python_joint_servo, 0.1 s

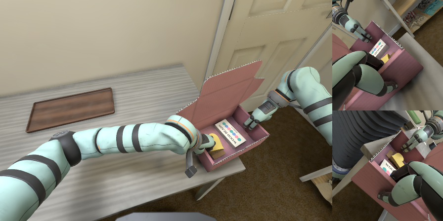R joints 38 53 -15 83 142 -131 -43, 457 -321 843, 0 0 -100, -41 91 0, 5, tips 12 30 104, 17 47 105, 3 48 104. L joints 61 18 -64 111 64 -87 54, 360 -120 841, 0 0 -100, -43 90 0, 5, tips 13 -30 104, 18 -47 104, 4 -47 105. Torso joints 217. Base. Head 0 43. Camera 157 -3 1332, 61 0 -79, 0 -100 0
right.servo_j([0.668, 0.919, -0.270, 1.451, 2.481, -2.290, -0.753])
right.gripper.move(0.005)
right.move_thumb(0.012, 0.030, 0.104)
right.move_index(0.017, 0.047, 0.105)
right.move_middle(0.003, 0.048, 0.104)
left.servo_j([1.058, 0.309, -1.117, 1.931, 1.109, -1.511, 0.948])
left.gripper.move(0.005)
left.move_thumb(0.013, -0.030, 0.104)
left.move_index(0.018, -0.047, 0.104)
left.move_middle(0.004, -0.047, 0.105)
torso.move(0.217)
base.move(0.000, 0.000, 0.000)
head.move(-0.002, 0.753)

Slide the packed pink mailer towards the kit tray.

right.servo_j([0.643, 0.878, -0.252, 1.527, 2.434, -2.259, -0.682])
right.gripper.move(0.000)
right.move_thumb(0.014, 0.045, 0.098)
right.move_index(0.017, 0.038, 0.101)
right.move_middle(0.004, 0.045, 0.103)
left.servo_j([1.032, 0.394, -1.104, 1.999, 1.140, -1.489, 0.898])
left.gripper.move(0.000)
left.move_thumb(0.014, -0.044, 0.099)
left.move_index(0.017, -0.041, 0.102)
left.move_middle(0.004, -0.043, 0.103)
